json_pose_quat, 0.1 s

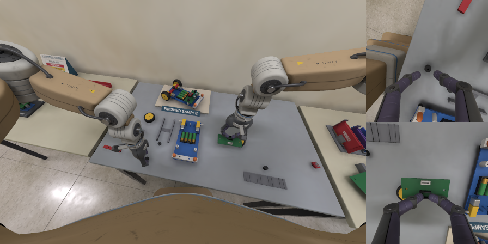R 367 -212 883, 0 0 -100, 19 98 0, 10, tips 0 -16 144, 0 11 144. L 287 162 842, 0 0 -100, 97 25 0, 26, tips 0 22 146, 0 -21 147. Base. Head 0 54. Camera 94 -1 1376, 58 0 -81, 0 -100 0
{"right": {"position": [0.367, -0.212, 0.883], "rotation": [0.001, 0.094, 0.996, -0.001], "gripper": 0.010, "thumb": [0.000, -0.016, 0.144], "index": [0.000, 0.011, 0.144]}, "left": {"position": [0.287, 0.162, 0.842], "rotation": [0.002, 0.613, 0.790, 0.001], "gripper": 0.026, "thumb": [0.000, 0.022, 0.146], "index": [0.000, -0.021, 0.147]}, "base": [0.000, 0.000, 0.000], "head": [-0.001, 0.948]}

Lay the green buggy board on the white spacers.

{"right": {"position": [0.360, -0.161, 0.887], "rotation": [-0.001, 0.094, 0.996, 0.002], "gripper": 0.000, "thumb": [0.000, 0.010, 0.130], "index": [0.000, -0.026, 0.119]}, "left": {"position": [0.287, 0.162, 0.841], "gripper": 0.025, "thumb": [0.000, 0.022, 0.147]}, "head": [0.001, 0.948]}
